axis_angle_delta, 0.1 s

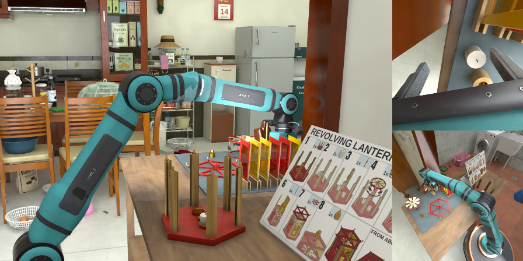R 936 54 40, -2 -9 -100, -93 -36 5, 104. Camera 124 -1265 491, 33 92 -21, 94 -33 1

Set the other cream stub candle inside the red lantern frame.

position: 0.0 0.0 0.0; gripper: 6.4
